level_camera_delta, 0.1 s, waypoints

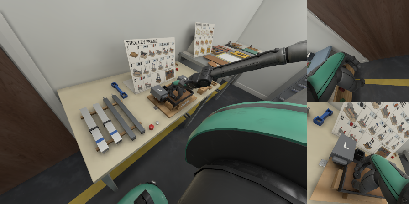R 183 374 450, 0 100 -1, -46 1 89, 26, tips 15 27 124, 24 68 125, 6 68 125, -10 42 56, -22 42 51. L -565 271 -199, 0 100 0, 92 0 -38, 31, tips 15 -24 125, 24 -70 125, 6 -70 125, -10 -40 66, -21 -39 60. Base. Head -42 34. Camera 1199, 11 69 71, 99 -16 0

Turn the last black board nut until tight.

R500500502501487500501t500500500i500499501m500501500r500500501l500500500 L500500500500499500499t500500500i500499500m500500500r500500500l500500500 B500500500 E505501
